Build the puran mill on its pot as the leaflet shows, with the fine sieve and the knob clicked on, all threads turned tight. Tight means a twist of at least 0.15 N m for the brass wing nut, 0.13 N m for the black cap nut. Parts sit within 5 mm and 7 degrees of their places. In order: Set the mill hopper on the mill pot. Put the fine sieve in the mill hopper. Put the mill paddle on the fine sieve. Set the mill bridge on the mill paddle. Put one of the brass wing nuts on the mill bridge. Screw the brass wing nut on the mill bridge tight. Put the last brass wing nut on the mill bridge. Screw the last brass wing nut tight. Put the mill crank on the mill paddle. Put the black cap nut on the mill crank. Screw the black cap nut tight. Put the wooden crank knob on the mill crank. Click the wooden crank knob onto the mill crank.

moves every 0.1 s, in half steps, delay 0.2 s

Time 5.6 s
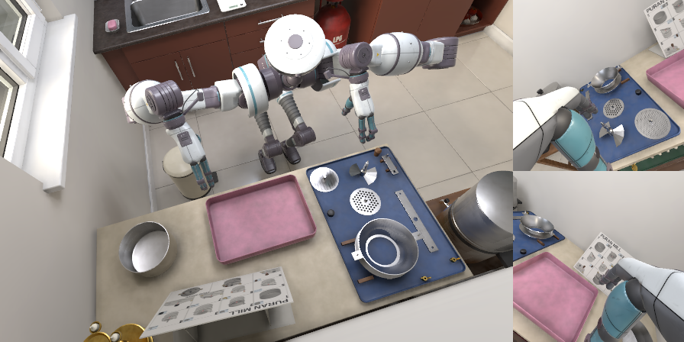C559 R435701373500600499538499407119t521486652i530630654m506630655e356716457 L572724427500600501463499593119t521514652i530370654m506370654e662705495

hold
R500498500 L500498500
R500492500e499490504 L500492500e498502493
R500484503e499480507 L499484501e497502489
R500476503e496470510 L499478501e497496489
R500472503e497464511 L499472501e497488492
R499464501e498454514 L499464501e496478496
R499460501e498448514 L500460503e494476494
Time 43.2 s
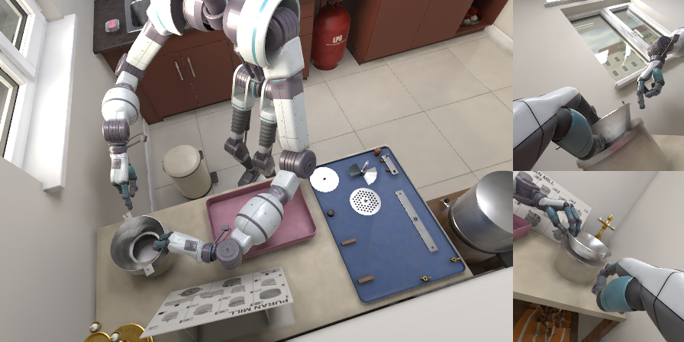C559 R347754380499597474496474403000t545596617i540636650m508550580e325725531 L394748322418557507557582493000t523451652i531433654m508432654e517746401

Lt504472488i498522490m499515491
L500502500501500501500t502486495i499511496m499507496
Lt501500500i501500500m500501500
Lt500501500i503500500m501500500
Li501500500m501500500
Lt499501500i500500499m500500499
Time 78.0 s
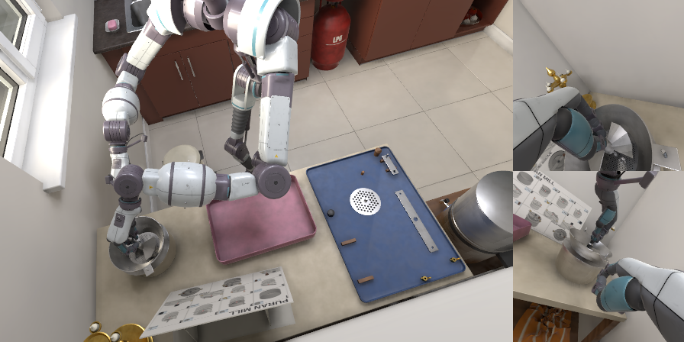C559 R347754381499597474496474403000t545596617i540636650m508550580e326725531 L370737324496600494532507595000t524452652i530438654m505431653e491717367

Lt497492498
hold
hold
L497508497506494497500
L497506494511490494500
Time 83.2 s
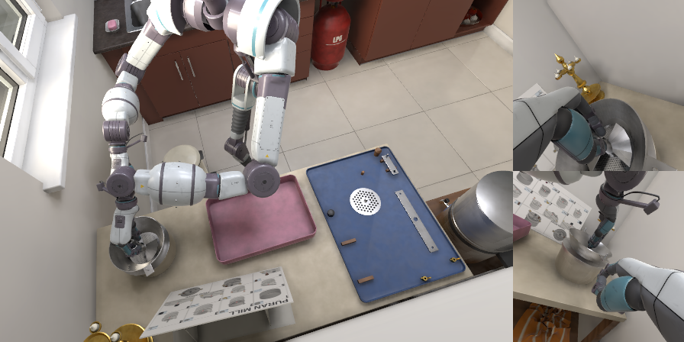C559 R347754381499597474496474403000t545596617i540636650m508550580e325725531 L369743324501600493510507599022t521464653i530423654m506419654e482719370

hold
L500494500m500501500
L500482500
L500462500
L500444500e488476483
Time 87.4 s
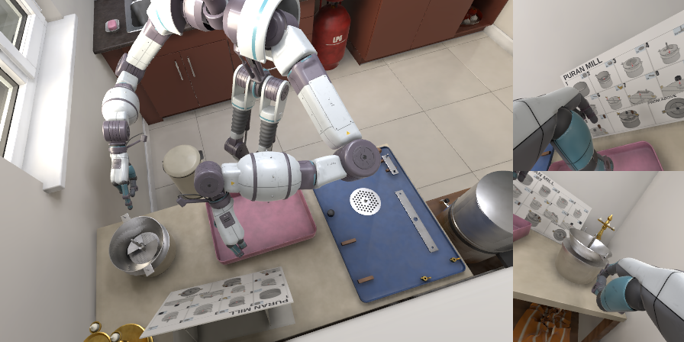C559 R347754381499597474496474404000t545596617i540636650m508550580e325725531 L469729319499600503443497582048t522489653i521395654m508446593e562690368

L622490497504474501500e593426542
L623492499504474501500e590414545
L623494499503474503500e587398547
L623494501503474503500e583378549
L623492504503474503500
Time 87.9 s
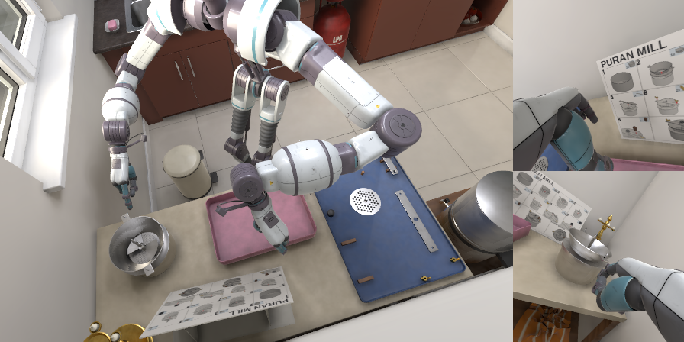C559 R347754381499597474496474404000t545596617i540636650m508550580e326725531 L497727319495600505428493569048t522489653i521395654m508446593e585669380

L623490507503474503500
L622490508503474503500
L622492511503474503500
L621494513503476503500
L622494514503476503500
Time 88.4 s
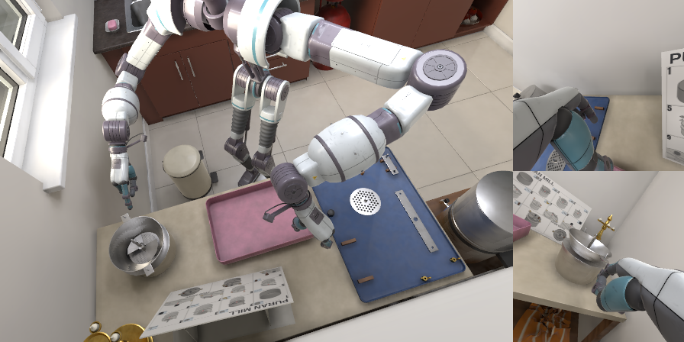C559 R347754381499597474496474404000t545596617i540636650m508550580e325725531 L527725322491599506414490551048t522489653i521395654m508446593e599631393

L622494517502474504500
L622496520502474504500
L621498521502474504500
L621500524503474503500
L619502525501474501500
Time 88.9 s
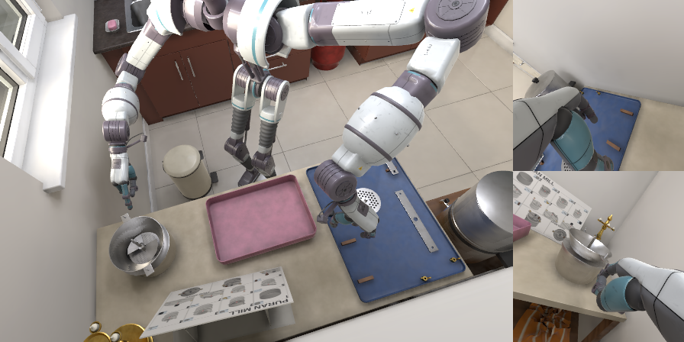C559 R347754381499597474496474404000t545596617i540636650m508550580e325725531 L557724326486599505406486530048t522489653i521395654m508446593e600604406

L618504530500474503500
L618508533500474503500
L617510534500474503500
L615518535500476503500
L614522537500476503500
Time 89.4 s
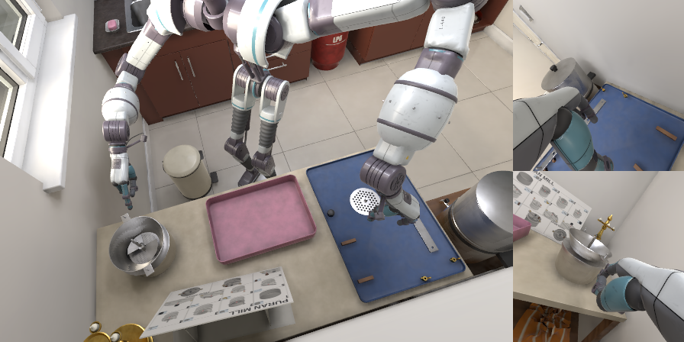C559 R347754381499597474496474404000t545596617i540636650m508550580e325725531 L587726334482598501402482508048t522489653i521395654m508446593e600593417

L611532540501474501500
L606540540500474503500
L597556540500474503500
L587568539500476503500
L566582530499480501500
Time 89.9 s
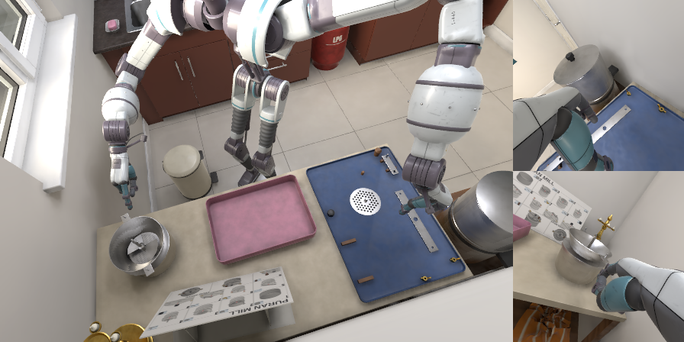C559 R347754381499597474496474404000t545596617i540636650m508550580e325725531 L614735344479598497403479486048t522489653i521395654m508446593e602593421

L544586520500484500500e512554473
L520572511500490500500
L507550504
L500522500
L499508501
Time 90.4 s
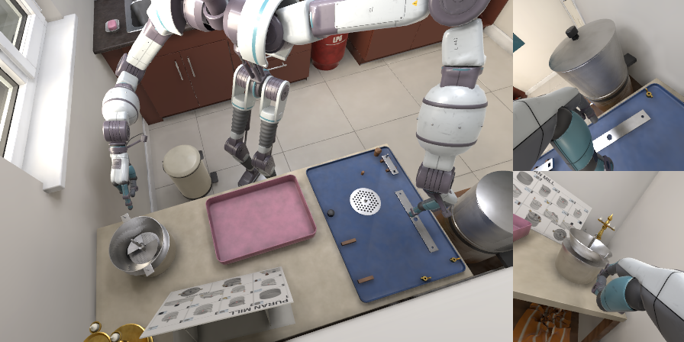C559 R347754380499597474496474403000t545596617i540636650m508550580e325725531 L625754348478597494406477474048t522489653i521395654m508446593e604604415

L499500501
hold
hold
L497512503
L494526506
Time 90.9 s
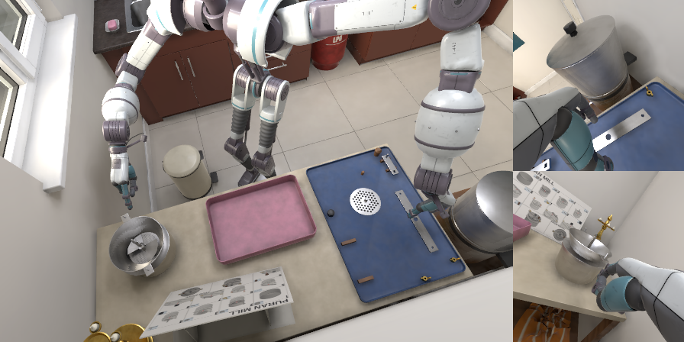C559 R347754381499597474496474403000t545596617i540636650m508550580e325725531 L624754348478597494406477474048t522489653i521395654m508446593e604604415

L492548512500498500500
L492560512
L495558509500498500500
L499546501
L501530499
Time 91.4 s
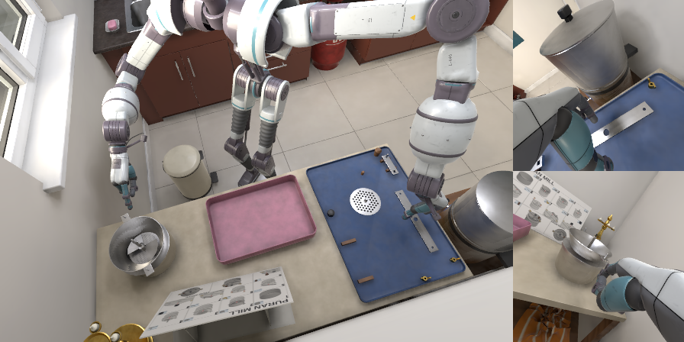C559 R347754381499597474496474403000t545596617i540636650m508550580e325725531 L623765351478597494406477474048t522489653i521395654m508446593e604611410

L500518500
L497508500
L494502500
L491500497
L491500497
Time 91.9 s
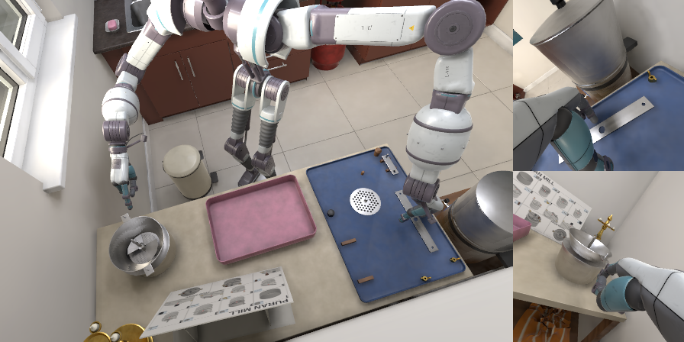C559 R347754381499597474496474403000t545596617i540636650m508550580e325725531 L622770350478597494406477473048t522489653i521395654m508446593e604615408

L489500497
L489500497
L487500496
L483500495
L480500495
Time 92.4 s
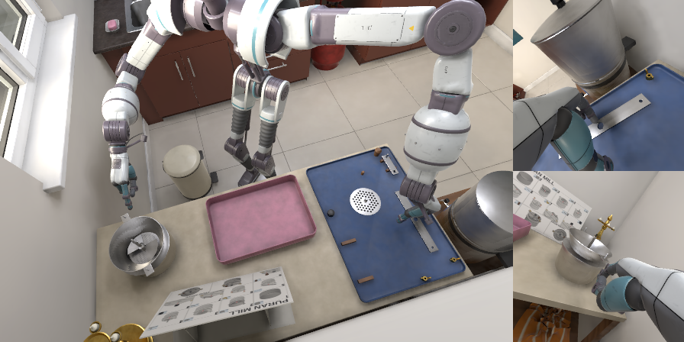C559 R347754381499597474496474403000t545596617i540636650m508550580e325725531 L620770350478597494406477473048t522489653i521395654m508446593e604615408

L483500495
L490490496i500501501
L496480499
L500480500
hold
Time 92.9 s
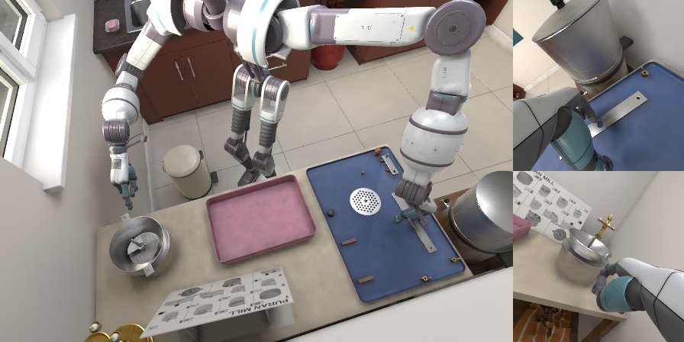C559 R347754380499597474496474403000t545596617i540636650m508550580e325725531 L616767349478597494406477473049t521489653i521395655m508446593e604614408

hold
hold
hold
hold
L500496500t500497497i500501499
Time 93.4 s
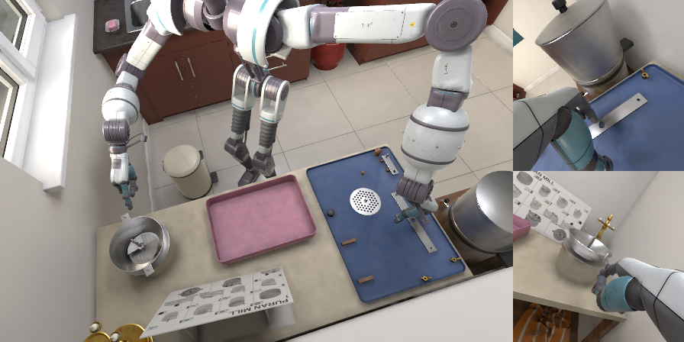C559 R347754380499597474496474403000t545596617i540636650m508550580e325725531 L617767349478597494406477473049t521489653i521395655m508446593e604613408

L500492500t501493490i500505493
L503486500501500496500t502490483i501508488
L507484501503500494500t502491483i502509484
L514488500504500490500t501496490i503508487
L520496500504500487500t501496496i502503492
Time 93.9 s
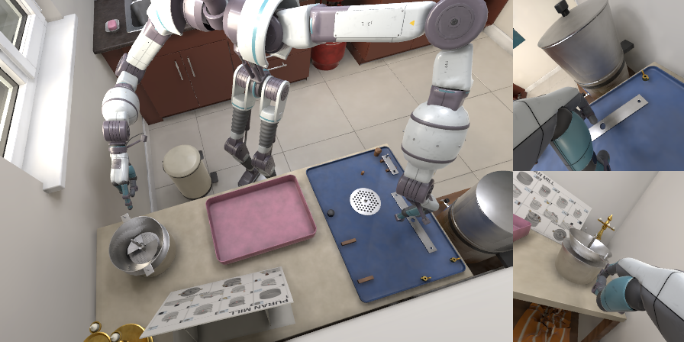C559 R347754381499597474496474403000t545596617i540636650m508550580e325725531 L617764349480598494406480473033t524478637i523405643m508446593e604611409

L523502499504500484500t500497499i501503497
L521502498504500484500t500494499i500503500m500500499
L516502498504500487500t500502500i500501500m500500499
L511502500503500491500t500501500i500501500m500500499
L507502501500500494500t500501500m500500501
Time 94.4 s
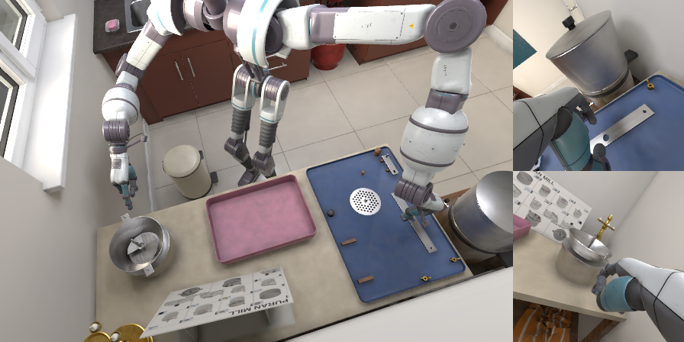C559 R347754381499597474496474403000t545596617i540636650m508550580e325725531 L623764349493600498404492472025t524474633i525410635m508446592e603613406

L503502500500500497500m500500501
hold
hold
hold
L501512501500496500500
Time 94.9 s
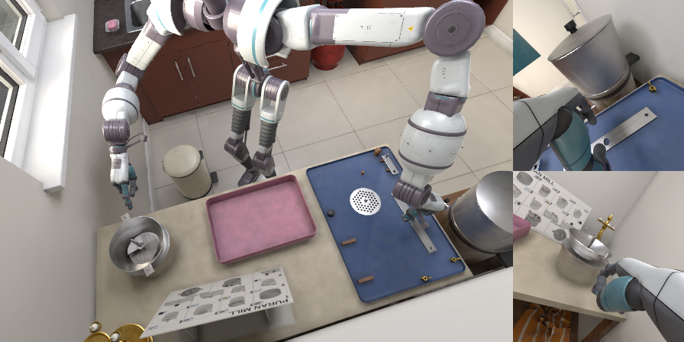C559 R347754381499597474496474403000t545596617i540636650m508550580e325725531 L624764349494600498404494473025t524473633i525411635m508446593e603614406

L503528500500494500500
L504546498500492500500
L504552498500494500500
L503548500
L500534500
L500522500
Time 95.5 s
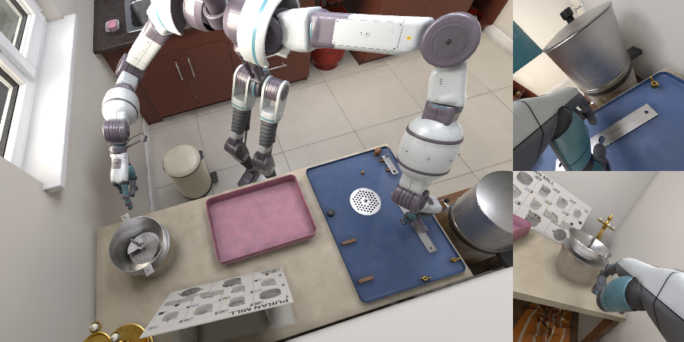C559 R347754381499597474496474403000t545596617i540636650m508550580e325725531 L624773349494600498406494468025t524473633i525411635m508446593e603623402

L499514501
L500508500
hold
Li500499500
hold
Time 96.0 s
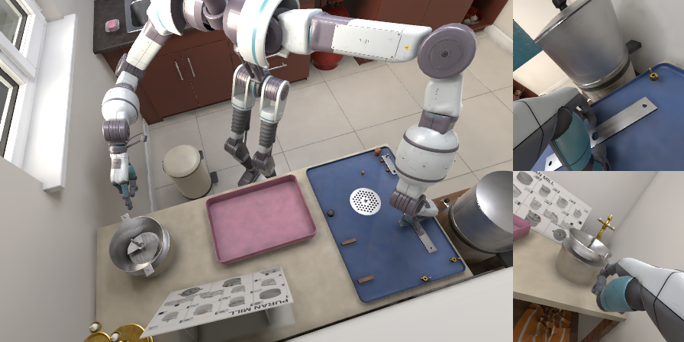C559 R347754381499597474496474403000t545596617i540636650m508550580e325725531 L625778349494600498406494468025t524473633i525411635m508446593e603625400

hold
Lt500497500i500503500
Lt500495500i500505500
hold
Lt500497500i500505500
Lt500498500i500505500
hold
Lt500498500i501505500
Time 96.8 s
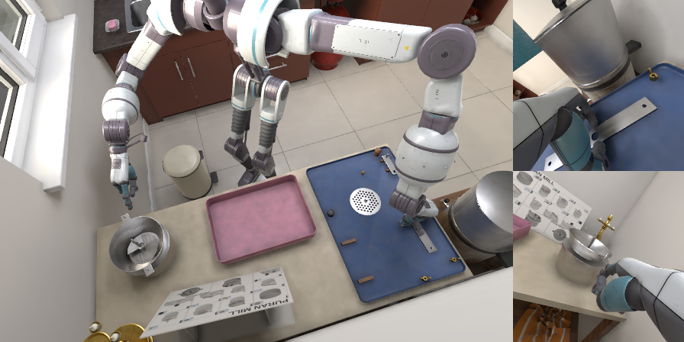C559 R347754381499597474496474403000t545596617i540636650m508550580e325725531 L624778349494600498405494468017t524468633i526417635m508446593e603625400

Lt500497500i500499500
Lt500501500i500500501
Lt501497498i501505498m500500498
Lt501492497i502511496m500501496
Lt501490496i502511495
L500498500t501488496i502512495m500500496
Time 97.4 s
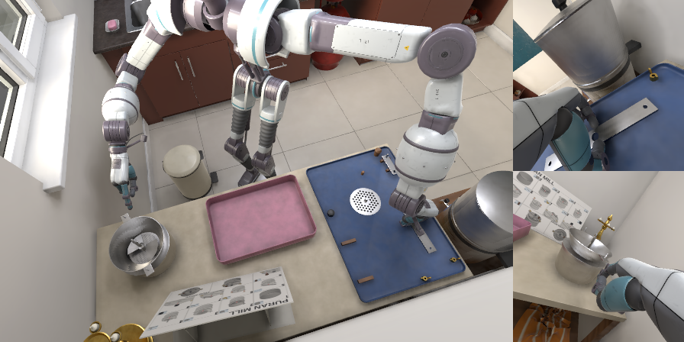C559 R347754381499597474496474403000t545596617i540636650m508550580e325725531 L624778349494600498405494468013t525467633i526420635m508446590e603625400

L500494500t501487495i502513494m500500496
L500486500t501486495i502514494m500500496
L500478500t501485494m500500496
L500468500e506478517
L500460500t501485493i502514494m500500496
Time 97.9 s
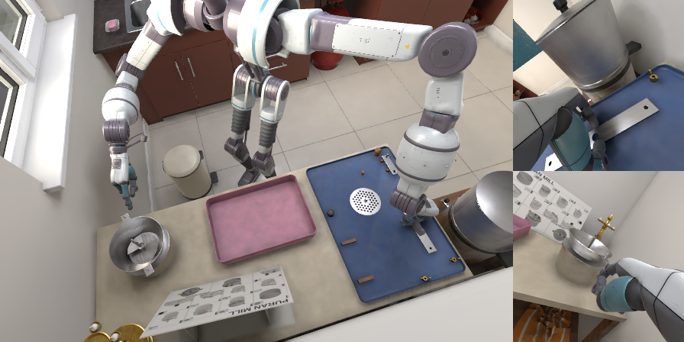C559 R347754380499597474496474403000t545596617i540636650m508550580e325725531 L624775349494600498405494468013t524467634i526421636m509446584e603623401

L500454500
L501458501m500500497
L500468500m500499498
hold
Lm500498498
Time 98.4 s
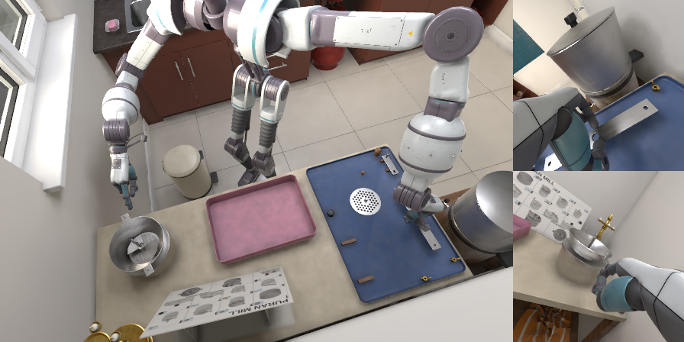C559 R347754381499597474496474403000t545596617i540636650m508550580e326725531 L625766349495600498405494468013t524466634i526421636m509446580e604616405

hold
hold
L500484500
L497464500500502500500
L487432499500510500500
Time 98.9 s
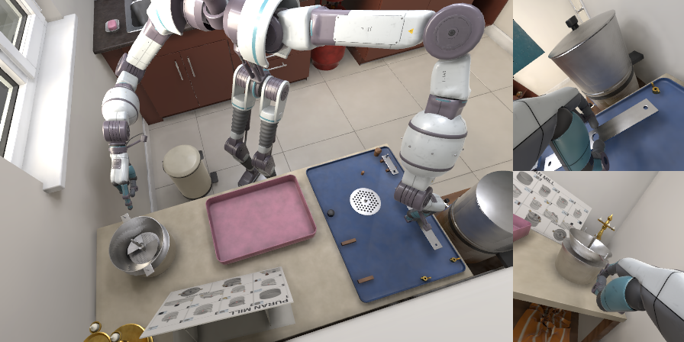C559 R347754380499597474496474403000t545596617i540636650m508550580e326725531 L625764348494600498405494468014t524466634i526421636m509444578e604616406

L473410499500518500500
L452400495499528501500
L433404495499532501500
L416416492501536501500
L406428491501536501500e491452536
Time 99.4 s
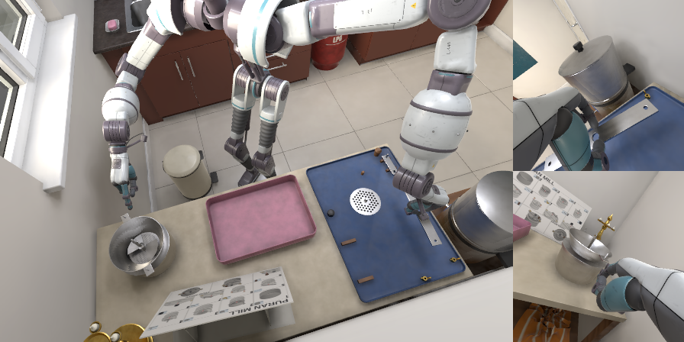C559 R347754381499597474496474403000t545596617i540636650m508550580e326725531 L616744348494600498401494485014t524466634i526420636m509444578e602599415

L399440490500536503500e494464530
L394446490500536503500
L391452490500538503500
L387460491501538501500
L387466489500536500500
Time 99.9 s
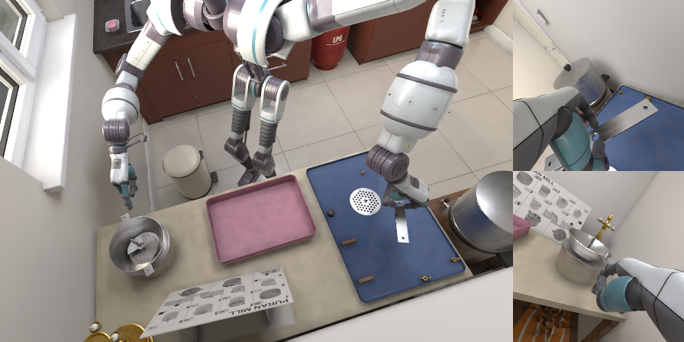C559 R347754381499597474496474403000t545596617i540636650m508550580e325725531 L590729345494600501402494517014t524466634i526420636m509444578e600589421

L385468487499536501500
L384472489500536503500
L382474490500536503500
L382478490500536503500
L381480489500538503500
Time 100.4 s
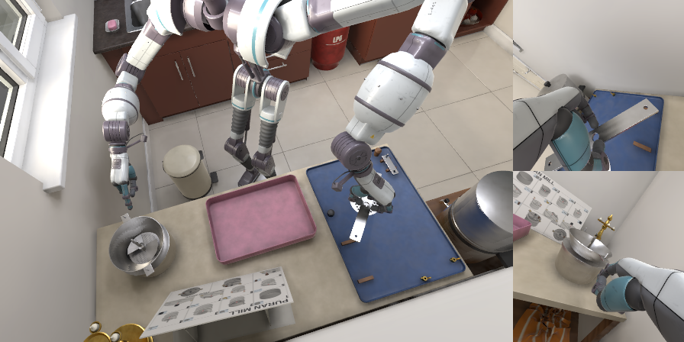C559 R347754381499597474496474403000t545596617i540636650m508550580e326725531 L561721343494600503412494548014t524466634i526420636m509444578e599590418

L381482489500536503500
L381484489500536503500
L381486489500536503500
L381486489500536503500
L381488489500536503500
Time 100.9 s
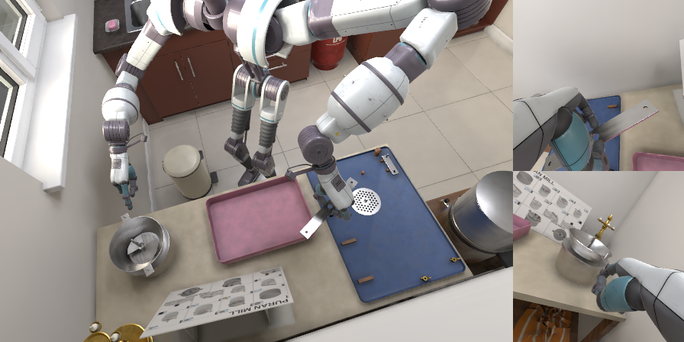C559 R347754381498597474496474403000t545596617i540636650m508550580e326725531 L528716340495600505434493575014t524466634i526420636m509444578e599600408

L381488489500538500500
L381490489500536500500
L384492489500534503500
L394494490500532503500
L408494492500530503500
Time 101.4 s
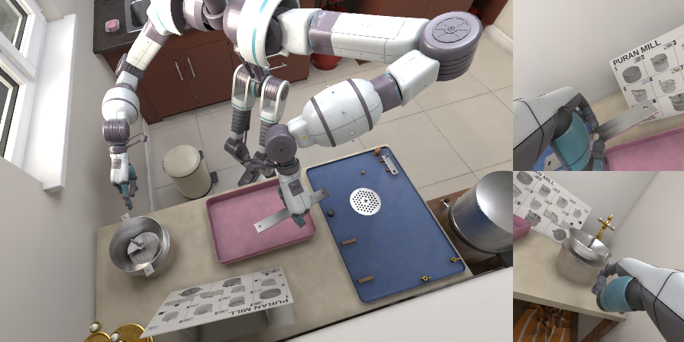C559 R347754381498597474496474403000t545596617i540636650m508550580e326725531 L501713337496600507458492590014t524466634i526420636m509444578e598627393

L414496495500526500500e462660456
L408496492499526501500e447650455
L401496491499530501500
L395496491500532500500
L388498493500534500500
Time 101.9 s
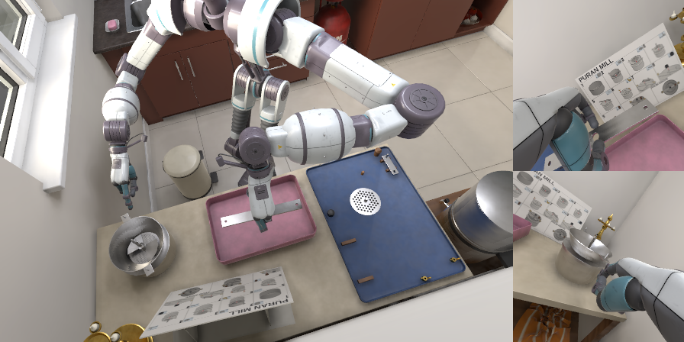C559 R347754380498597474496474403000t545596617i540636650m508550580e326725531 L478712334497600508482492598014t524466634i526420636m509444578e588666381

L381496491500536500500
L380496490500536500500
L378498492500536500500
L378500492499536501500e400544457
L380500490499536501500
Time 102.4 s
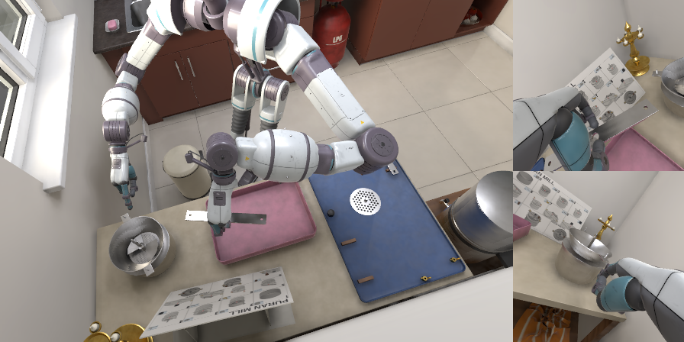C559 R347754381498597474496474403000t545596617i540636650m508550580e326725531 L449712332501600509513491599014t524466634i526420636m509444578e561689368

L381500489500536503500
L380502490500538503500
L381506491500538503500
L381508491499536501500
L382508490500536503500
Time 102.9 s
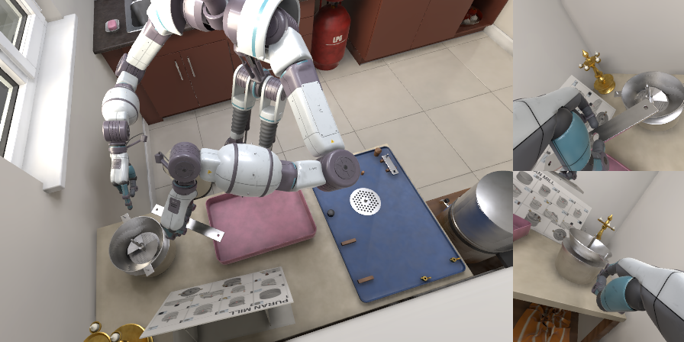C559 R347754381498597474496474403000t545596617i540636650m508550580e325725531 L418712329503600509544490589014t524466634i526420636m509444578e535697359

L382512490500536503500
L382518490500536503500
L385524490499536501500e402516498
L387532491499536501500e405514501
L399546492501530501500e421512505
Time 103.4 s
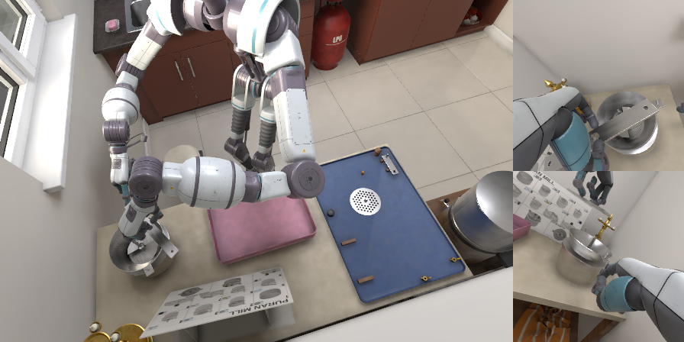C559 R347754381498597474496474403000t545596617i540636650m508550580e325725531 L388716326506599508570490570014t524466634i526420636m509444578e510700355

L418558491500522503500
L449558493500512503500
L479550496
L499532499499500501500
L504516498499500501500
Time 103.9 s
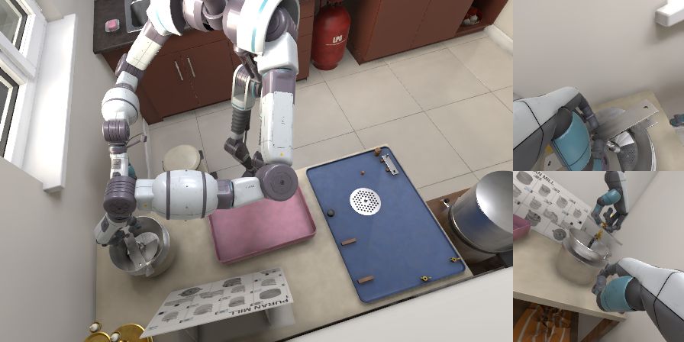C559 R347754381499597474496474403000t545596617i540636650m508550580e325725531 L370728325507599508582489557014t524466634i526420636m509444578e495703357

hold
hold
hold
L500504497500500503500
L501508496
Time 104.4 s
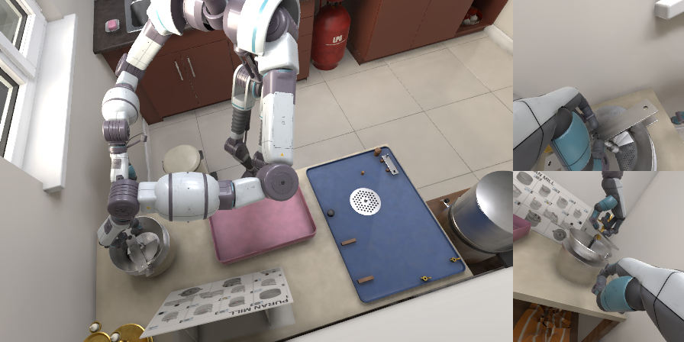C559 R347754381499597474496474403000t545596617i540636650m508550580e325725531 L370730324507600507582490557014t524466634i526420636m509444578e496704358

L501516496501500501500
L501520499
L500524500
L500522500
L500520500
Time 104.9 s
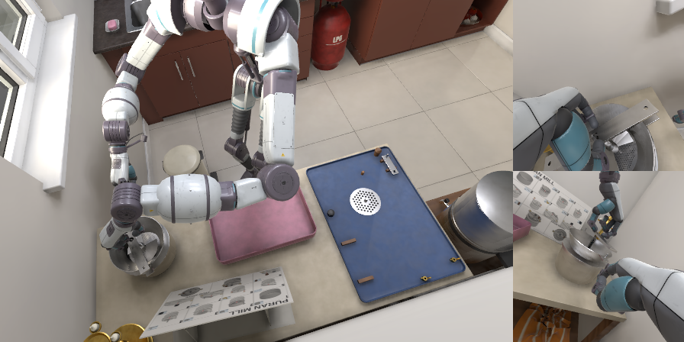C559 R347754381499597474496474403000t545596617i540636650m508550580e325725531 L370735324506600508582491557014t524466634i526420636m509444578e497706359

L500520500
L500522500
L500520500
L500518500
L500512500
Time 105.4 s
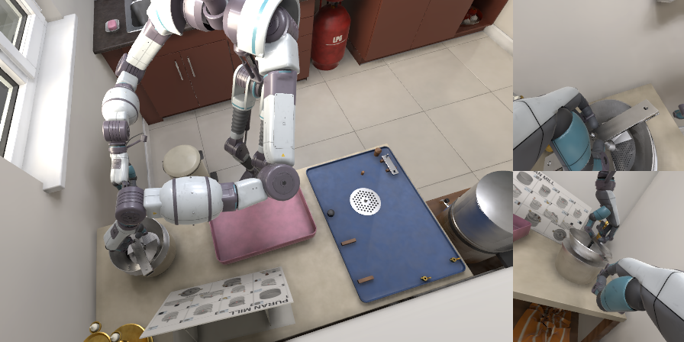C559 R347754381499597474496474403000t545596617i540636650m508550580e325725531 L370740324506600508582491557014t524466634i526420636m509444578e497708360

L500508500
L500504500
L500504500
hold
hold
Lt501492496i501507497
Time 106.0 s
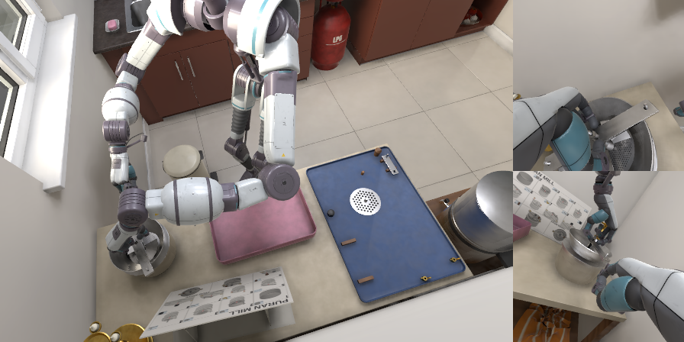C559 R347754381499597474496474403000t545596617i540636650m508550580e325725531 L370742324505600508582491557014t524466634i526420636m509444578e497709361

Lt500500501i500501500
Lt500501500i500499500
hold
Lt500502500i500498500
L500502500t500502500i500498500
Lt500506500i499495500m500500501
Lt500507499i499491499m500501506
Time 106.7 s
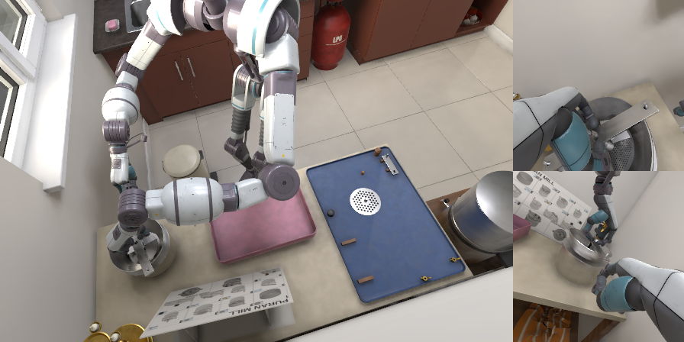C559 R347754381499597474496474403000t545596617i540636650m508550580e325725531 L370742324506600508582491557017t524468634i526419636m509444578e497709361

Lt500505499m500500507
Lt500501499m500500507
Lt500499500i500499500m500500507
Lm500501506
L500492500m500501505
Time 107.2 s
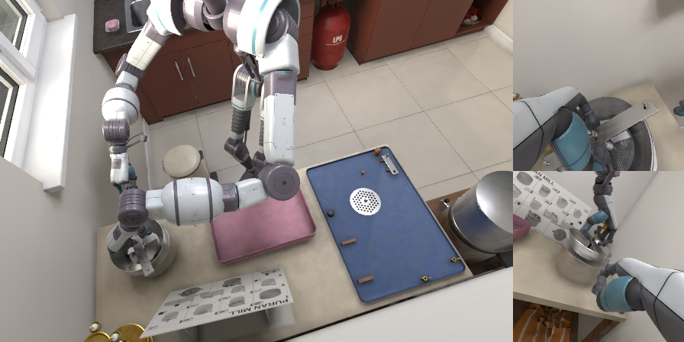C559 R347754381499597474496474403000t545596617i540636650m508550580e325725531 L370742324506600508582491557027t524474633i525410635m508444587e497709361

L500480500m500501503
L500462500
L500448500
L500446500
L500454500
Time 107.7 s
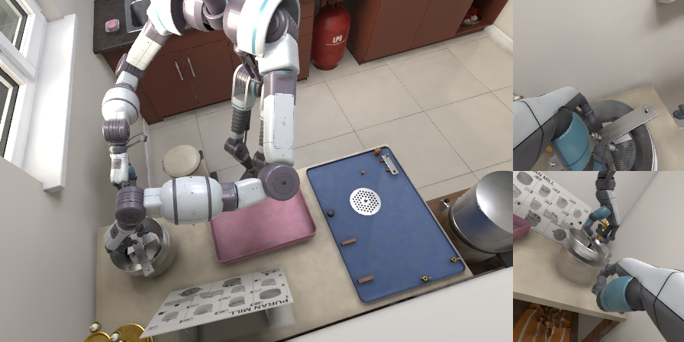C559 R347754381499597474496474403000t545596617i540636650m508550580e325725531 L370736324505600508582491557026t524474633i525410635m508446592e497707359

L500472500
L500486500
L500498500
hold
hold
